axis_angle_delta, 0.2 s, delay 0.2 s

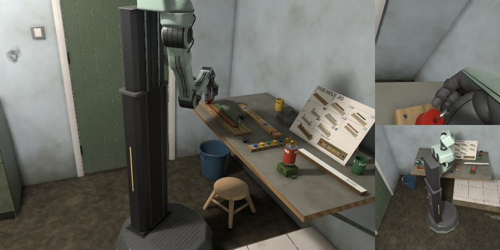R -100 627 48, -3 3 -100, -17 98 3, 54, tips 20 20 149, 30 93 150, 8 93 150, -13 48 80. Base. Camera 936 -1196 854, -50 75 -43, 83 56 2

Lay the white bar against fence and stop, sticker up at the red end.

position: 0.0 0.0 5.0; gripper: 5.1; thumb: 0.0 0.2 0.0; index: 0.0 -0.2 0.0; middle: 0.0 -0.2 0.0; ring: 0.0 0.0 0.0
base: 0.0 0.0 0.0
